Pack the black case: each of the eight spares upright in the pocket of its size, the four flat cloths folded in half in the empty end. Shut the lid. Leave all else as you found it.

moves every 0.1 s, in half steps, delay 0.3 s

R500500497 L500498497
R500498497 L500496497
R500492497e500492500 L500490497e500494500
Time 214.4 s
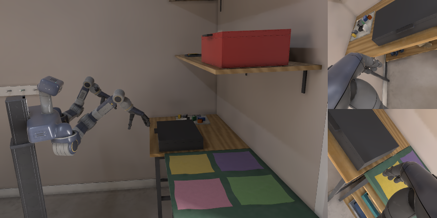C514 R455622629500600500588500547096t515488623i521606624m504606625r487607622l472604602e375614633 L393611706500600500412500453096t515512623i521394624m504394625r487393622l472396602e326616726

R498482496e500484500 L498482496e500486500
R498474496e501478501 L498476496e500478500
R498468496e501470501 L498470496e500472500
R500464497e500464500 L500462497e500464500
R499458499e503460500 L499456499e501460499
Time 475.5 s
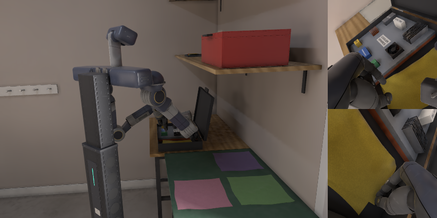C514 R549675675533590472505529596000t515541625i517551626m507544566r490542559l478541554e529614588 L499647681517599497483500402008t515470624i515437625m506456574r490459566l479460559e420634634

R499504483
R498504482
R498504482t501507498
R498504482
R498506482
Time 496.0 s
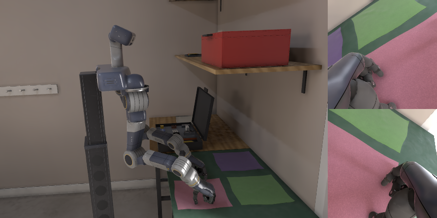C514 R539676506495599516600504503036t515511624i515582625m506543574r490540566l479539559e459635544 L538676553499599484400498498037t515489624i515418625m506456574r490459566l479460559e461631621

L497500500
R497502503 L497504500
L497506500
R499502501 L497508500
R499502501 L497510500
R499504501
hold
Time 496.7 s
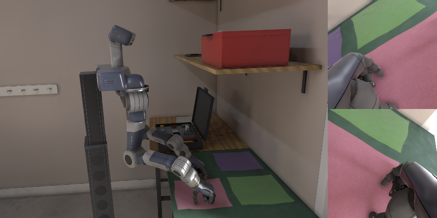C514 R539677506495599516600504503036t515511624i515582625m506543574r490540566l479539559e458635544 L538677553499599484400498498037t515489624i515418625m506456574r490459566l479460559e461631621

R499504501
hold
L496510502
hold
Ri499501500 Li500500501
hold
R497506503
Lt501499500
R497506500501500501500 Li500499500
Ri501501501
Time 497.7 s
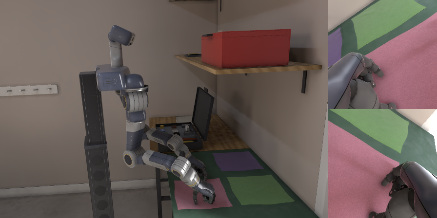C514 R539677506496599516600503503036t515511624i515582625m506543574r490540566l479539559e458635544 L538677552500599483400499498037t515489624i515418626m506456574r490459566l479460559e461631621

hold
R499508501
hold
Li500499500
hold
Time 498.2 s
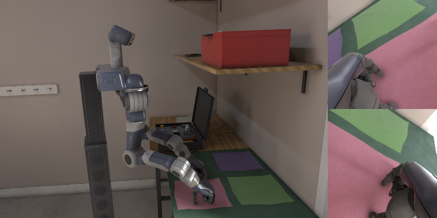C514 R539677506497599516600503503036t515511624i515582626m506543574r490540566l479539559e458635545 L538677552500599483400500498036t515488624i515418626m506456574r490459566l479460559e461631621

Li500499499
Ri500502500
Rt500505500i500496500 Lt500495500i500505500
Ri500495500
Rt500505500
R496506502t500504500i500495500 Lt499496500i500505500
Rt500504500i500495500 Li500505500
Ri500495500 Lt499496500i500505500
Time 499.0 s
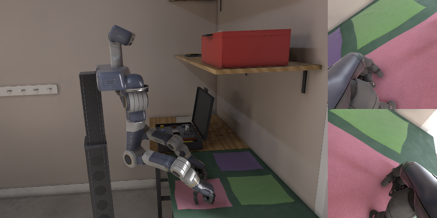C514 R539677506497599516600502503032t515515624i515581626m506543574r490540566l479539559e458635545 L538677552499599483400499498033t515485624i515419625m506456574r490459566l479460559e461631621

Rt500503500i500494500 Lt500496500i501505500
Rt500504500 Lt500496500i500505500
Ri500494500 Lt500496500i500505500
Rt500504500i500494500 Lt500496500i500505500
Rt500504500i500494500 Lt500495500i500505500
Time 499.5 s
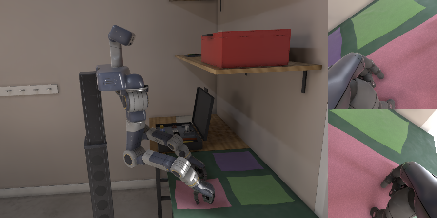C514 R539677506497599517600503503025t515520624i515577626m506543574r490540566l479539559e458635545 L538677552499599483400499498028t515483625i515424625m506456574r490459566l479460559e461631621

Ri500494500 Li500505500
Rt500504500i500493500 Lt499495500i500505500
Rt500504500i500493500 Lt499495500i500505500
Ri500493500 Lt499495500i500505500
Rt500504500i501493500 L496510504t500494500i500505500
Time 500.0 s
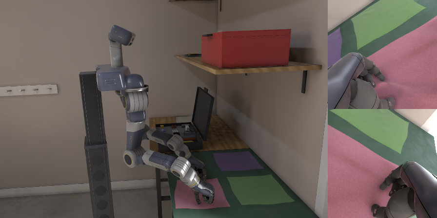C514 R539677506497599517600503503017t515525624i515571626m506543574r490540566l479539559e458635545 L538677552499599483400499498021t516479625i515429625m506456574r490459566l479460559e461631621

Rt500504500i501493500 Lt499494500i500505500
Rt500504500i501493500 Lt499494500i500505500
Rt499504500i500494500 Lt499494500i500505500
R497506500t499504500i500494500 Lt499494499i500506500
Rt500505500i501494500 L497510503t499493499i500506500
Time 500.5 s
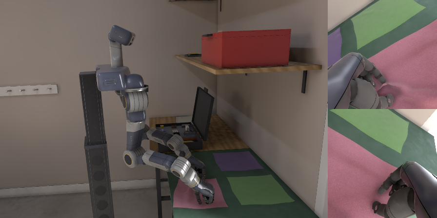C514 R539677506497599517600503503006t516531624i516560626m506543574r490540566l479539559e458635545 L538677552499599483400499498012t516473625i515435626m506456574r490459566l479460559e461631621

Rt500505500i501494499 Lt499493499i501506500
Rt500505500i501494499 Li501506500
R496506502t500505500i501495499 Lt500496500i501506500
R499506501t500506500 Lt500496500i501506499
Rt500507500i500497499 Lt500496500i501507498
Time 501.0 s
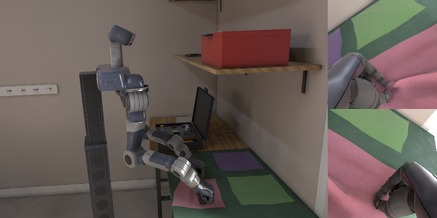C514 R539677506496599517600504503000t515537625i517551625m506543574r490540566l479539559e458635544 L539677552499599483400499498001t515465624i516443626m506456574r490459566l479460559e461631621

Rt500508499 Lt500495500i501507498
Rt500508499i500499500 Lt500498499i500503499
Rt500509497i501494498m500500499 L496512502t501493498i501508498m500500499
R499506501t501514495i502489496m500500497r500500497l500500498 Lt501488496i502514495m500500497r500500497l500500497
Rt501519493i503484493 L497510503t502485495i503516494
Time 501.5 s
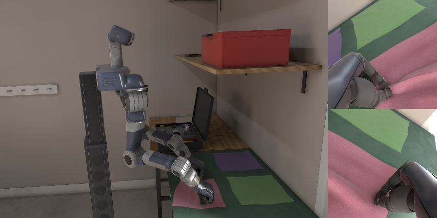C514 R539677506496599517600504503000t515540626i517551626m506543574r490540566l479539559e458635544 L538677552499599483400499498000t515462625i517447626m506456574r490459566l479460559e461631621

Rm500500497r500500497l501500497 Lm500500497
Ri503485494m500500497r500500497l501501497 Lm500500497r500500497l501499498
Rm500500497r500500497 Lm500500497l501499498
Rm500500497r500500497l500500498 Lm500500497r500500497l501499498
Rm500500497r500500497l500500498 Lm500500497r500500497l500500498
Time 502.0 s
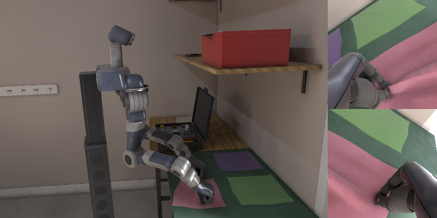C514 R539677506496599517600504503000t515540626i517549625m506544571r490540563l479539557e458635544 L538677552499599483400499498000t515462625i518448626m506456571r490459563l479460556e461631621

Rm500500497l500500498 Lm500500497l500500498
Rm500500497r500501498l500501498 Lm500500497r500499497l500500498
Rm501500497r500501498l500501498 Lm500500497
L496510502m500499498l500499499
Rm500501498r499501499l500501499 Lr499499499
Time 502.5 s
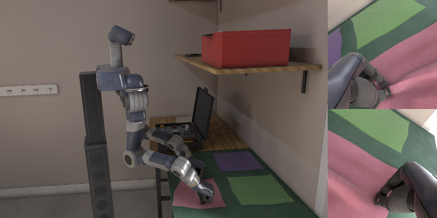C514 R539677506496599517600504503000t514540626i517549625m506544566r490540558l479540553e458635544 L538677552499599483400499498000t515462625i519448626m506456566r491459558l479459553e461631621

Rl500501499 Lm500499499l500499499
Rr500502499 Lr499499499
Lr500499499
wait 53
R499502499
R499498499t501513496i501493497m500500501r499500501l500500501
R499492501t501494500i499512502m500499506r499499502
R499488501t501477500i498528502m500501508r500498505l501498504
R497488500t501472499i498529500m500499509r500498508l501497507
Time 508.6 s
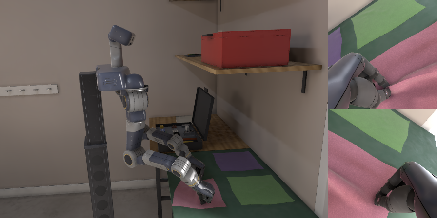C514 R539677506496599517600504503000t514540626i517549625m506545563r490543556l478542551e458635544 L538677552499599483400499498000t515462625i519448626m506455563r490457556l478458551e461631621

R497488500499502499500t500477499i499523499r500499507
R493490502500506497500m500499504
R487492502500506497500t500495499r500500502l500500502
R483492501500506497500
R483494501500506497500
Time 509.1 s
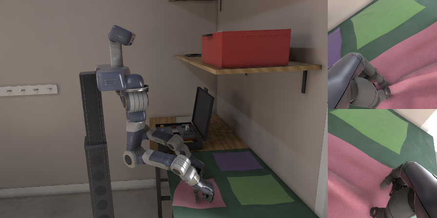C514 R539674506496599516600504502030t515516625i515578626m506544573r490540564l479539557e458635544 L538677552499599483400499498000t515462625i519448626m506455563r490457556l478458551e461631621

R485498502500506497500
R485500502500504497500
R486502504
R487506505
R492510503
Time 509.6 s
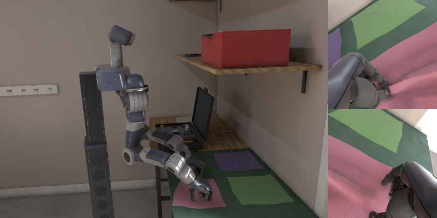C514 R535673507500599517600501496036t515511624i515582626m506544575r490540566l478539559e456634550 L538677552499599483400499498000t515462625i519448626m506455563r490457556l478458551e461631621

R496510502
R497510500
R497510500
R499508501
R499506501
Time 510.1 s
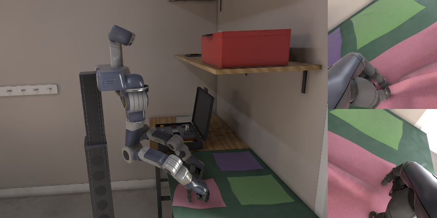C514 R533675507501599516600500496036t515511624i515582626m506544575r490540566l478539559e456633553 L538677552499599483400499498000t515462625i519448626m506455563r490457556l478458551e461631621

hold
hold
hold
hold
hold
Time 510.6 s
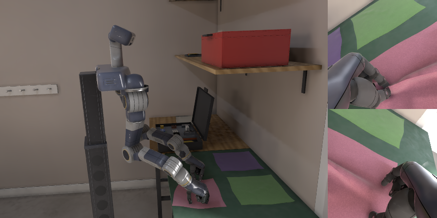C514 R533677507500599516600500496036t515511624i515582626m506544575r490540566l478539559e455633553 L538677552499599483400499498000t515462625i519448626m506455563r490457556l478458551e461631621

hold
R500500500
hold
hold
hold
R499500499
R497504500
R499506501
R499506501
R499508501
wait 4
R497506503t500501501
hold
hold
R499508501
hold
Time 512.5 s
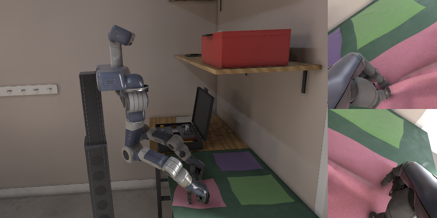C514 R533677507501599516600500496036t515511624i515582625m506544575r490540566l478539559e455633553 L538677552499599483400499498000t515462625i519448626m506455563r490457556l478458551e461631621

hold
Rt500503500i499496500
Ri500495500
R499508501501500501500
Ri500495500
Rt500504500i500495500
Ri500495500
R496508502i500495500
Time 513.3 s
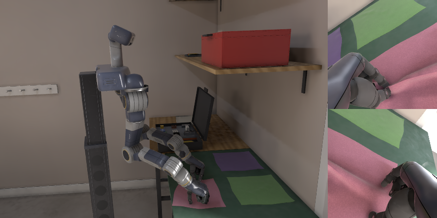C514 R533677507500599516600501496034t515512625i515580625m506544575r490540566l478539559e455633553 L538677552499599483400499498000t515462625i519448626m506455563r490457556l478458551e461631621

Rt500504500i500495500
Rt500505500i500495500
Ri500495500
Rt500505499i500494500
Rt500505499
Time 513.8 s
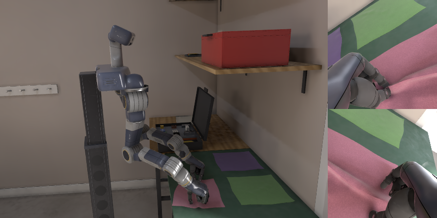C514 R533677507500599516600500496031t515513625i515575625m506544575r490540566l478539559e456633553 L538677552499599483400499498000t515462625i519448626m506455563r490457556l478458551e461631621

Rt500506500i500494500
Rt500504500i500494500
Rt500504500i500494500
Rt500505500i501494500
R496510502t500505500i501494500
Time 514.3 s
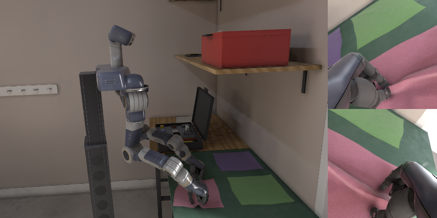C514 R533677507501599516600500496022t515519624i515570626m506543575r490540566l478539559e456633553 L538677552499599483400499498000t515462625i519448626m506455563r490457556l478458551e461631621

Rt500505500i501494500
Rt499505500i500494500
R497508503t499506500i500494500
Rt499506500i500494500
Rt500507500i501494500
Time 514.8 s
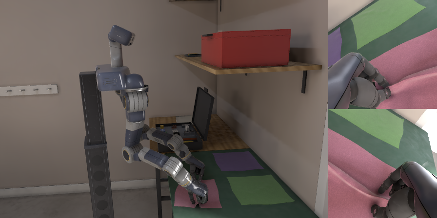C514 R533677507501599516600500496013t515524625i516562626m506543575r490540566l478539559e456633553 L538677552499599483400499498000t515462625i519448626m506455563r490457556l478458551e461631621

Rt500508499i501494499
Rt500508499i501494499
Rt500509499i501495499
hold
Rt499508499i500497499
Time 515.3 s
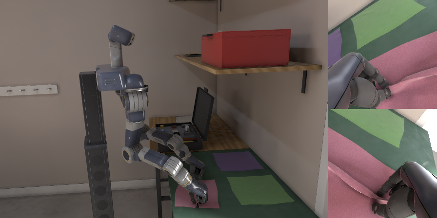C514 R533677507500599516600501496004t515529625i517553626m506544575r490540566l478539559e456633553 L538677552499599483400499498000t515462625i519448626m506455563r490457556l478458551e461631621

Rt499508499
Rt499509499
Rt500507498i501496499m500500499
R499506501t501511496i502490496m500500497r500500498l501500499
Rt501516494i503485494r500500497l501500497
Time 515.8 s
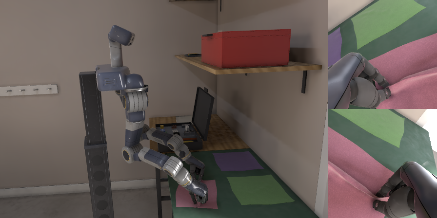C514 R533677507499599516600501496000t515534625i517550625m506544575r490540566l478539559e456633553 L538677552499599483400499498000t515462625i519448626m506455563r490457556l478458551e461631621

R499504501t501516495i503485494m500500497
Rt500518495m500500497r500500497l501500497
Rm500500497r500500497l501501497
Rm500500497
R499506501m500500497r500500497l500500498
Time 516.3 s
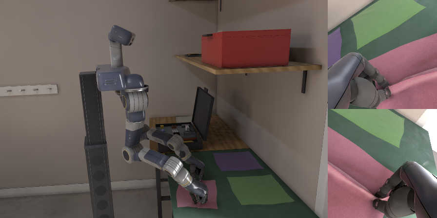C514 R533677507500599517600501496000t516535625i519548625m506544572r490540563l479539557e456633553 L538677552499599483400499498000t515462625i519448626m506455563r490457556l478458551e461631621

Ri503485494m500500497l500500498
Rm500500497r500501497l500500498
Rm500500497l500501498
hold
Ri503486494m500501498r500501499l500501499 Lt501486495
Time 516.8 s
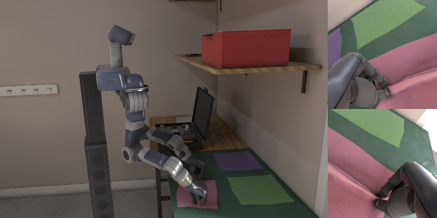C514 R533677507500599517600501496000t515536625i517549625m506544567r490540559l479540553e455633553 L538677552499599483400499498000t515462625i519448626m506455563r490457556l478458551e461631621

R500500500t501516495l500501499 L497506503t501487496i500514495
R499494501t501515495i502487495r500501499 L497498503t501488496i500513495
R499484501i502488495r499501499 L497488503i501512495
R499476501t501511497i502491497 L496480502t502489497i502512496
R499472501499502499500t500508498i501493498m500500502r500500501l500500501 L496474502499502499500i502511496
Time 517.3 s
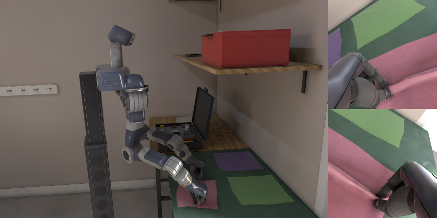C514 R533677507500599517600501496000t515535625i517549625m506545563r490542557l478541551e456633553 L538677552499599483400498498000t515462625i517448626m506455563r490457556l478458551e461631621

R496472502500504500500m500499503r500500502l501499502 L496472502499506499500
R496474502500506500500m500499503r500499503l501499503 L499474501501508499500
R499476501499506499500m500500503 L499476501501510499500
R499478501501506499500m500500502r500500502l500500502 L499478501499512499500
R499480501501506499500r500500501 L499482501499512499500
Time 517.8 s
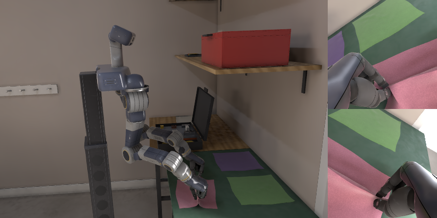C514 R533670507500599517600501494000t515535625i517550625m506544565r490542558l478541552e455633553 L538671553499599483400499501000t515462625i517448626m506455563r490457556l478458551e461631621

R497486500 L499484501500510500500i501511496
R497490503500504500500 L499488501500508500500
hold
hold
L497500500
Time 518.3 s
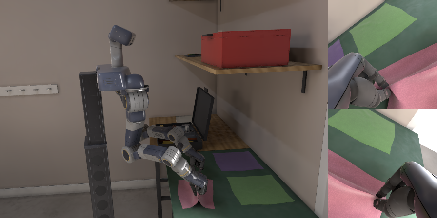C514 R533666507502599517599500489000t515535625i517549625m506544568r490542560l478540555e455633553 L538666553498599484401499511000t514462625i517448626m506455563r490457556l478458551e461631622

hold
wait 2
R497490500 L499488501t502490497
R497480500 L499474501i502510497
R497468500499498499500 L499462501t502491497m500500501
R497458500 L497458503r500500501l500500501
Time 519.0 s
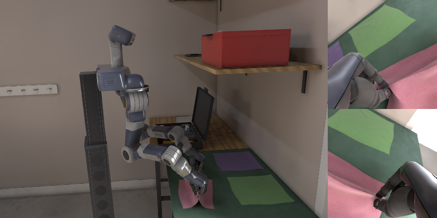C514 R533665507502599517599501488000t515535625i517549625m506544568r490542560l478540555e455633553 L538666552497599484401499512000t514462625i516448626m506455563r490457556l478458551e461631622

R497454500500498500500 L497454503t501490497
R497454500 L497454503500498500500
R499454501 L499454501
R499452501 L497454500
R497454500500498500500 L493454502500498500500
